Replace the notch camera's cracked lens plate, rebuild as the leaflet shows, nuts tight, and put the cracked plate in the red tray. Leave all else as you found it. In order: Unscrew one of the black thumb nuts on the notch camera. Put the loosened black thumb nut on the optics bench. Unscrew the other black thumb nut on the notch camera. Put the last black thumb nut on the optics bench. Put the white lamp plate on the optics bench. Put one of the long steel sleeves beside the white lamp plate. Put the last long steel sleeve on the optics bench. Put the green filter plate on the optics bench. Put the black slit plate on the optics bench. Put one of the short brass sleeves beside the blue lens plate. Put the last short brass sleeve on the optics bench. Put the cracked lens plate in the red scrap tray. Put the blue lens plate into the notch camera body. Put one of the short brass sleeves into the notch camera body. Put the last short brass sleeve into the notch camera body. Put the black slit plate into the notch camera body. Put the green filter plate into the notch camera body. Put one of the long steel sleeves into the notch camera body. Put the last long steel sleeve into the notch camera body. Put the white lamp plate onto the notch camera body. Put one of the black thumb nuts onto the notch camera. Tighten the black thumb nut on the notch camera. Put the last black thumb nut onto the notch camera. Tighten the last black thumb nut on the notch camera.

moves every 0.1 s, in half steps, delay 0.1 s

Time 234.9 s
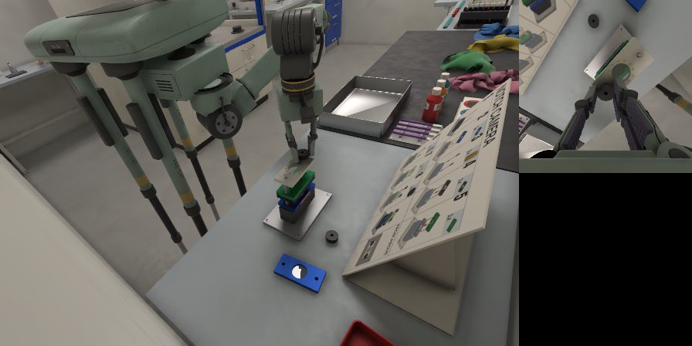C539 R506590373500600500402500481026e523546460

R500500500500376500500e503504499
R498500499500378500500e500498500
R498500499500378500500e495492502
R500500500500378500500e500502500
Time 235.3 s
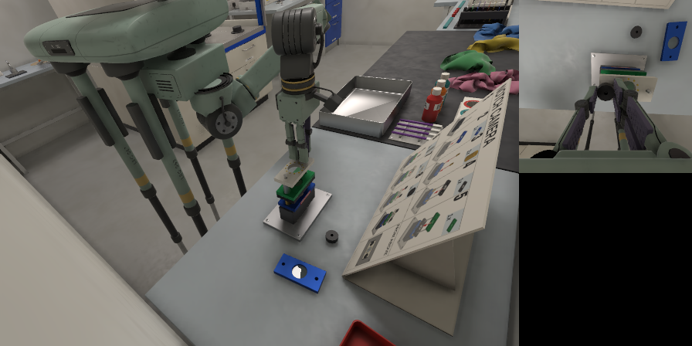C539 R506590373500600500453500412026e523546460

R500500500500378500500e503504499
R500500500500376500500e500498500
R500500500500376500500e490484504
R500500500500396500500e487484505
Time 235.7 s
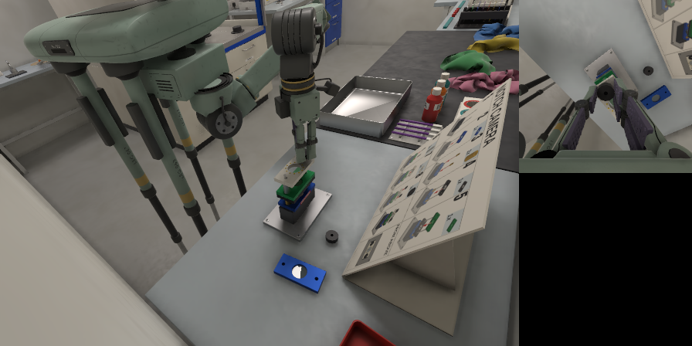C539 R506590373500600500540500408026e523546460

R500500500500444500500
R500500500500482500500
hold
hold
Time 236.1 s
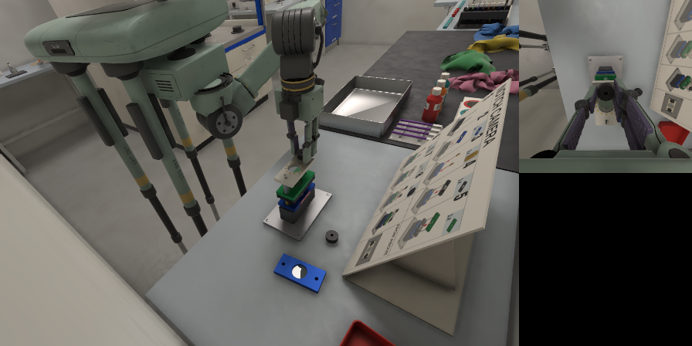C539 R506590373500600500578500437026e521543461

hold
hold
R500502500
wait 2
R500502500500500500510
R500502500500500500507
hold
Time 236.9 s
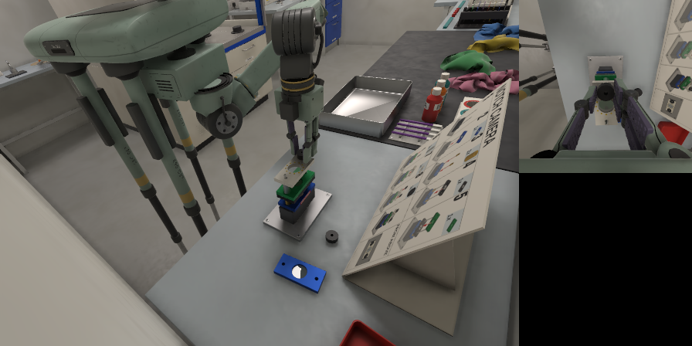C539 R506590373500600500578500437030e521543461

hold
R500500500500518500500
R500500500500560500500
R501500498500596500500e546564473
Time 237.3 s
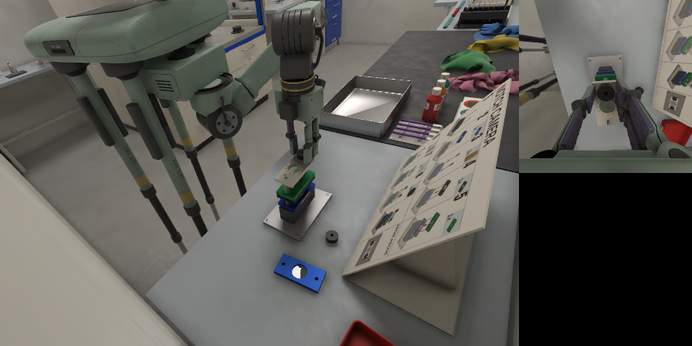C539 R506590373500600500565500424034e523546460

R501500498500612500500
R500500500500612500500e528544479
R499500502500612500500e507510494
R500500500501610498500e500496500
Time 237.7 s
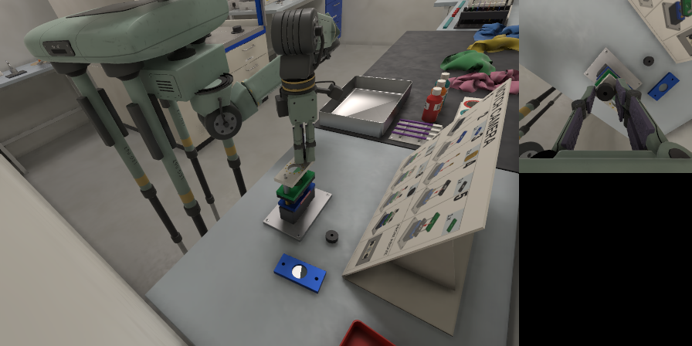C539 R506590373500600500498500400034e530556456

R500500500501612498500e497492503
R500500500500612500500e500500500
R500500500500612500500e503506499
R500500500500612500500e501502498
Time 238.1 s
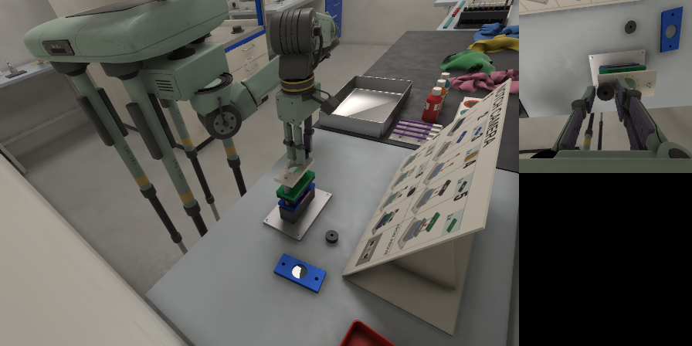C539 R506590373500600500425500434034e530556456

R500500500500614500500e497494503
R500500500500612500500e497496501
R500500500500612500500e503506497
R500500500500614500500e501504498
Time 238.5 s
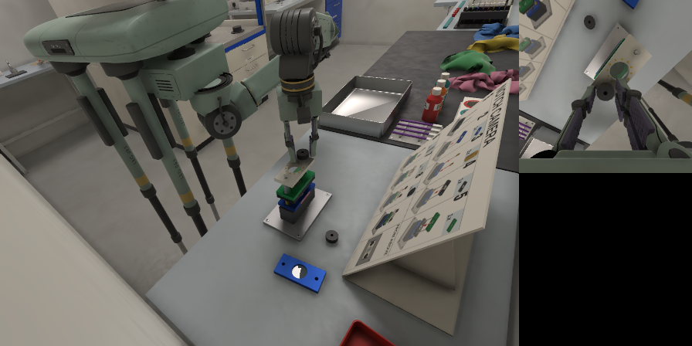C539 R506590373500600500401500510034e529556456

R500500500500614500500e500500500
R500500500500614500500e500500500
R500500500500614500500e501500498
R500500500500612500500e497496501
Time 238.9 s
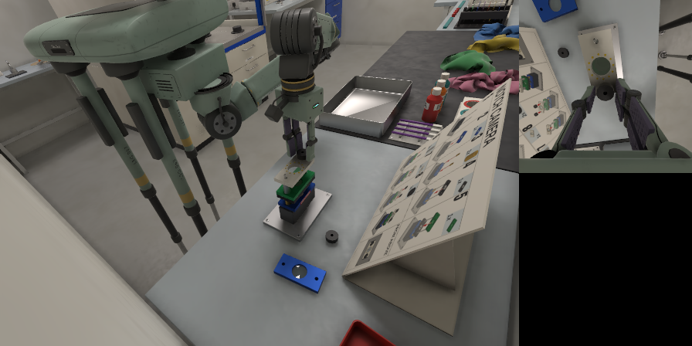C539 R506590373500600500441500581034e530556456

R500500500500612500500e500500500
R500500500500612500500e498498499
R500500500500614500500e500500500
R500500500500614500500e500498500
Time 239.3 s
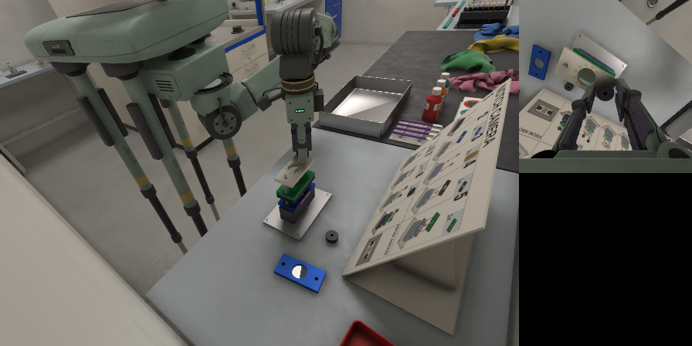C539 R506590373500600500519500598034e530556456

R500500500500612500500e501500498
R500502500500614500500e497496501
R500500500500614500500e504508495
R500500500500598500488
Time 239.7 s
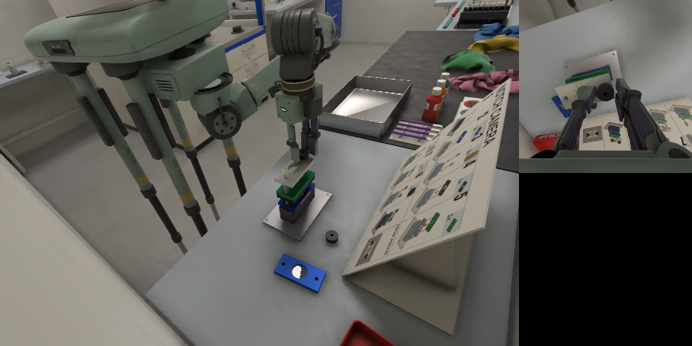C539 R506590373500600500585500553034e530556456

R500500500500556500500
hold
hold
hold
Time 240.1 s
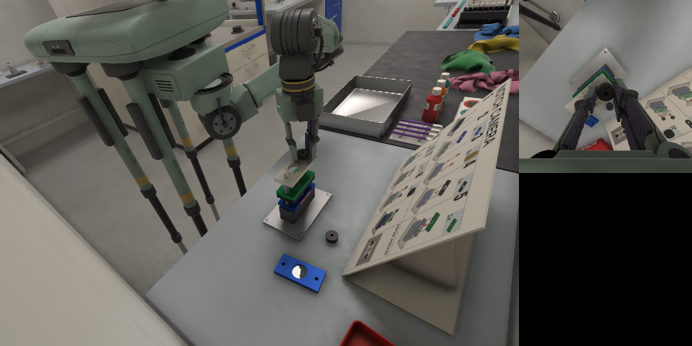C539 R506590373500600500598500520027e532560453

hold
R502500501500480500500
R502500501500434500500e473454524
R502500501501396498500
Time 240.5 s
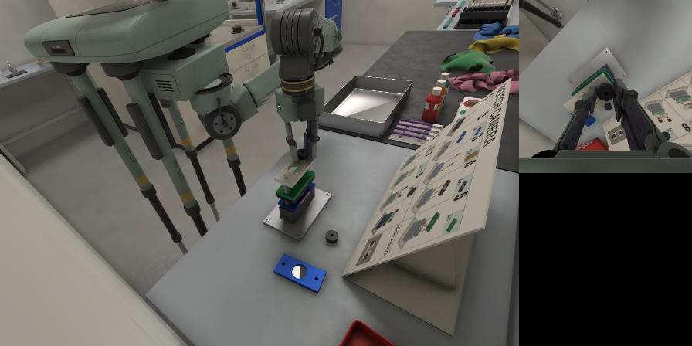C539 R506590373499600500595501531026e532560454

R502500501501380498500
R502500501500378500500e466450521
R502500501500376500500e484478508
R501500503500378500500e497498501
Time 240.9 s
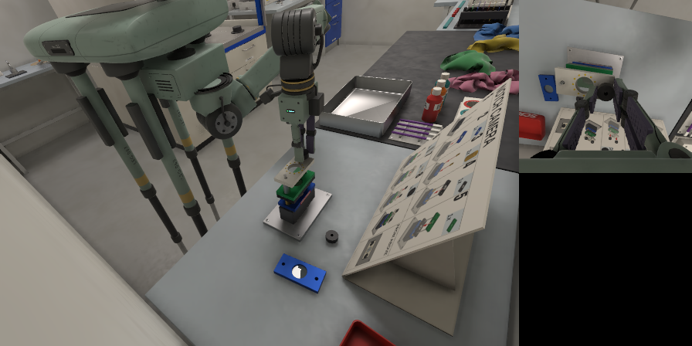C539 R506590373500600500529500596026e523546460

R499500502500374500500e500500500
R499500502502376501500e498496499
R499500502500376500500e503502499
R499500502500378500500e503504499
